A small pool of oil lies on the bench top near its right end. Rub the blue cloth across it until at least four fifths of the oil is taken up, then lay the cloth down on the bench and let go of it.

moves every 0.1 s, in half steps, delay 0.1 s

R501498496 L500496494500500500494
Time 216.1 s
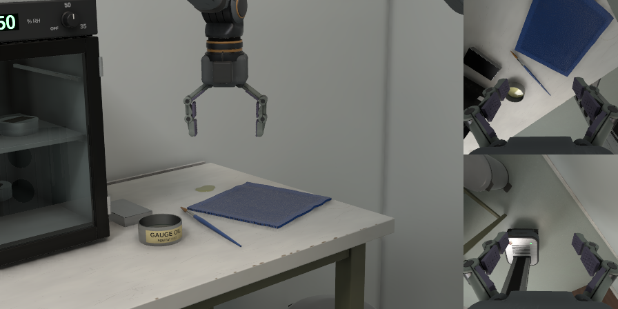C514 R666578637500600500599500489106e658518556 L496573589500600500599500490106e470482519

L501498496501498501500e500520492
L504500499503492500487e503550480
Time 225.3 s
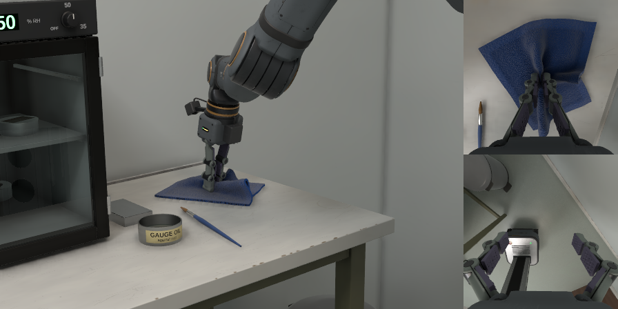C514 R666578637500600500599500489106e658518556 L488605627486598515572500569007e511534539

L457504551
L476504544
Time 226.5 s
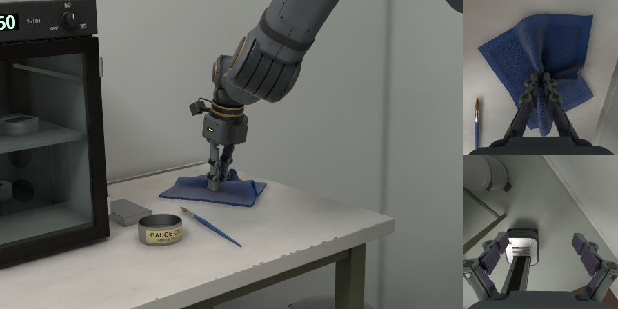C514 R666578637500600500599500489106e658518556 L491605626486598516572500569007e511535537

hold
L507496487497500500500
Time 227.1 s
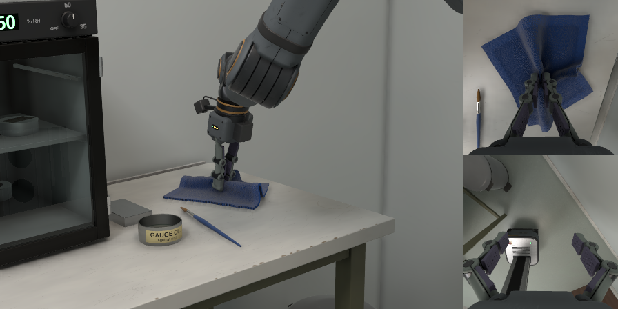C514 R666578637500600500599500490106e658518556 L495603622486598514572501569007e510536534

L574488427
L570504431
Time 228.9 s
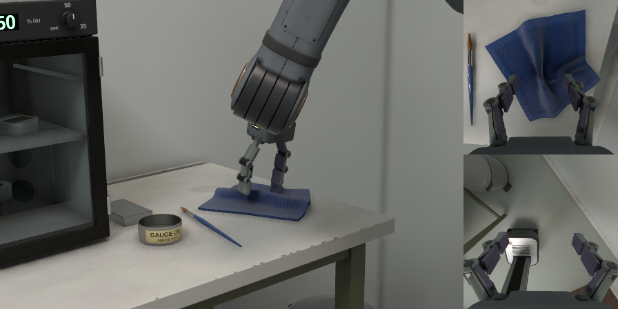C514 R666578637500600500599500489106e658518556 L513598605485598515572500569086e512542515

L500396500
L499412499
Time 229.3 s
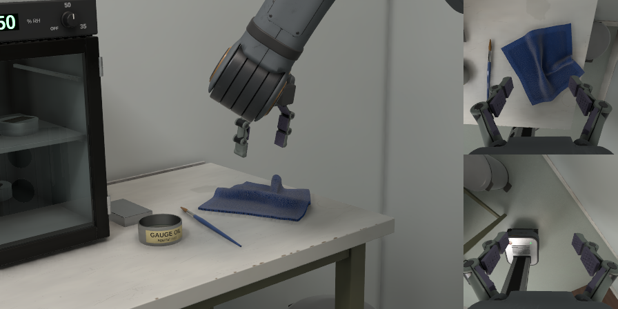C514 R666578637500600500599500489106e658518556 L512581605486598515573500569096e504538517

L501486499
hold
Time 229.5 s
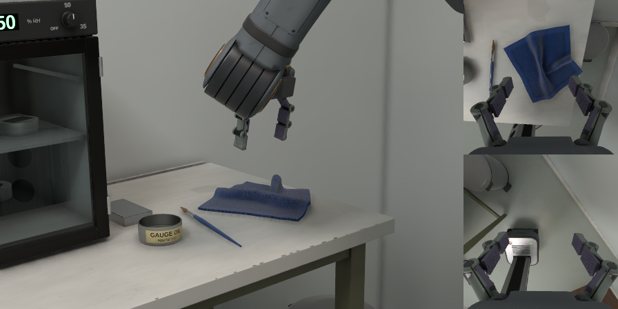C514 R666578637500600500599500489106e658518556 L512579605486598515573500569096e503536518

hold
hold
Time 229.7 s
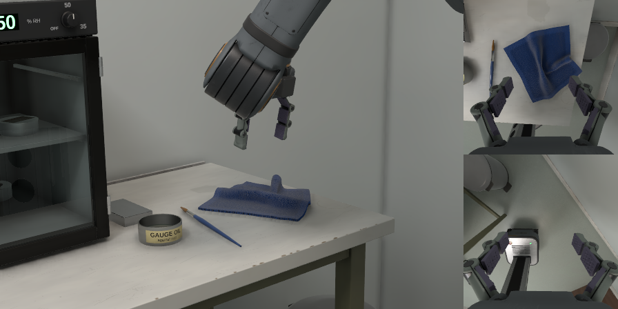C514 R666578637500600500599500489106e658518556 L512579605486598515573500569096e503536518

hold
hold
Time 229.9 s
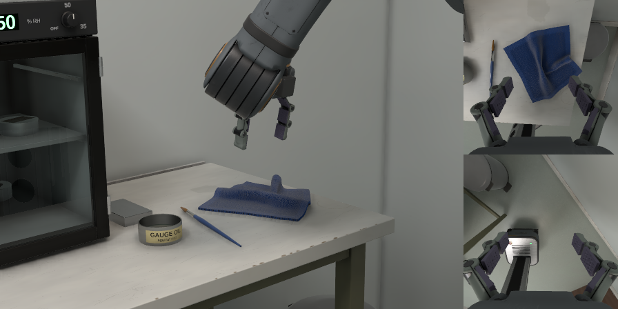C514 R666578637500600500599500489106e658518556 L512579605486598515573500569096e503536518

hold
hold
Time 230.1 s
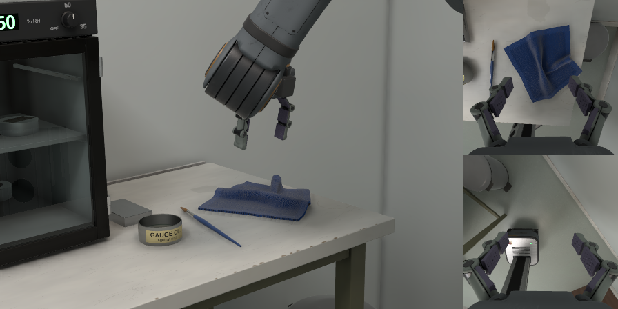C514 R666578637500600500599500489106e658518556 L512579605486598515573500569096e503536518

hold
hold
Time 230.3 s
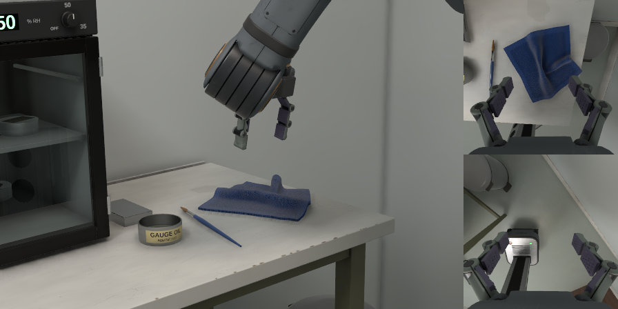C514 R666578637500600500599500489106e658518556 L512579605486598515573500569096e503536518

hold
hold
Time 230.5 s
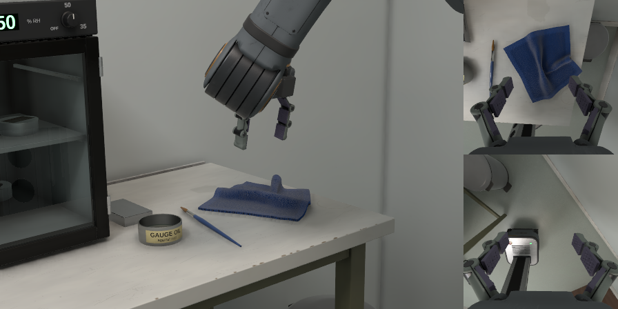C514 R666578637500600500599500489106e658518556 L512579605486598515573500569096e503536518

hold
hold
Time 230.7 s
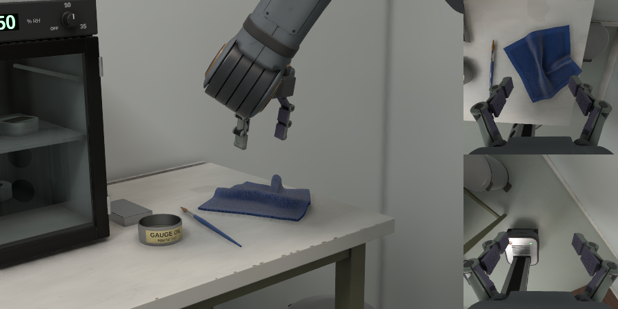C514 R666578637500600500599500489106e658518556 L512579605486598515573500569096e503536518

hold
hold
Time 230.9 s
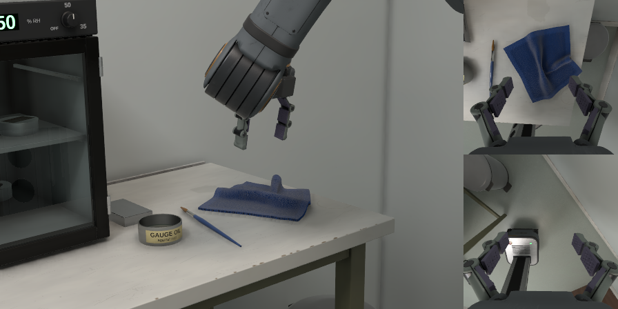C514 R666578637500600500599500489106e658518556 L512579605486598515573500569096e503536518

done
